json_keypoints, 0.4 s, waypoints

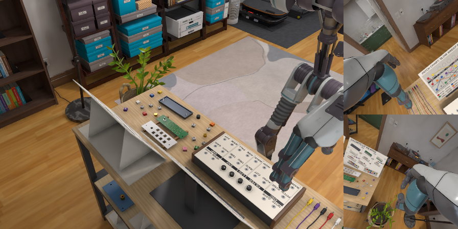R 547 -593 519, 1 1 -100, 100 0 1, 6, tips 25 39 133, 27 77 135, 8 54 93. L 771 488 483, 0 0 -100, -100 0 0, 119, tips 22 14 152, 30 -130 154, 6 -130 154. Base. Camera 1186 668 936, -38 -65 -66, -86 52 -1
{"right": {"points": [546.7, -594.2, 639.4, 534.3, -593.2, 519.3, 560.6, -593.1, 519.4], "thumb": [24.6, 39.2, 133.3], "index": [26.6, 77.3, 135.2], "middle": [8.4, 54.5, 92.8]}, "left": {"points": [770.6, 487.6, 603.0, 701.1, 487.6, 483.0, 840.1, 487.4, 483.0], "thumb": [21.5, 13.5, 151.9], "index": [29.9, -129.7, 153.6], "middle": [5.8, -130.2, 154.5]}, "base": [0.0, 0.0, 0.000]}

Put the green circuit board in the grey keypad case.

{"right": {"points": [571.0, -605.0, 600.6, 605.5, -578.4, 488.1, 629.7, -578.6, 498.5], "thumb": [24.4, 39.2, 132.4], "index": [26.1, 77.3, 135.2], "middle": [8.4, 54.3, 93.0]}, "left": {"points": [770.7, 487.4, 602.9, 701.2, 487.4, 482.9, 840.2, 487.3, 482.9]}}
